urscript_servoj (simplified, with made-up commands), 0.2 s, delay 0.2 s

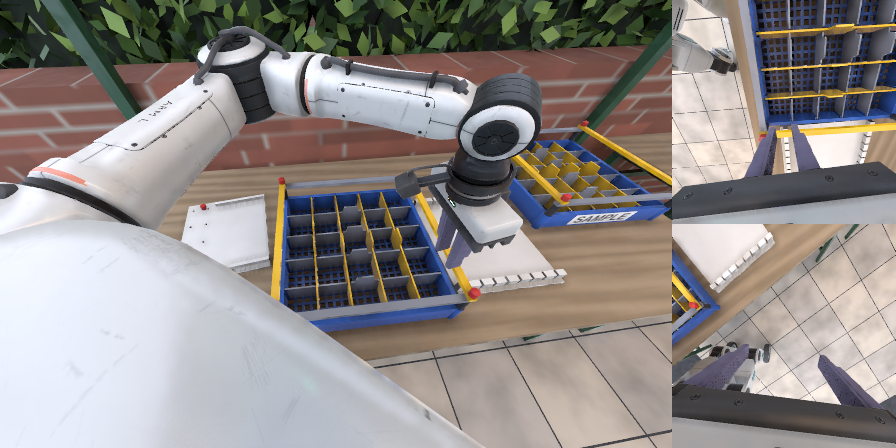R joints 96 77 -68 116 -75 114 47, 350 -370 296, 0 1 -100, -8 -100 -1, 128. L joints 97 19 -90 103 90 -81 38, 437 -10 195, 14 -15 -98, 72 70 0, 28. Torso joints 383. Base. Head 33 50. Camera 135 42 548, 54 35 -77, 54 -84 0
right: servoj([1.6754, 1.3448, -1.1781, 2.0181, -1.3106, 1.9974, 0.8210])
right: rq_move(0)
left: servoj([1.6906, 0.3347, -1.5770, 1.7921, 1.5628, -1.4135, 0.6674])
left: rq_move(200)
set_torso([0.383])
set_base([0.000, 0.000, 0.0000])
set_head([0.5750, 0.8717])

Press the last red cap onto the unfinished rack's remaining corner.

right: servoj([1.6762, 1.3435, -1.1774, 2.0183, -1.3108, 1.9993, 0.8222])
left: servoj([1.7160, 0.6952, -1.6173, 2.0295, 1.4924, -1.4215, 0.9583])
set_base([0.000, 0.000, 0.0001])
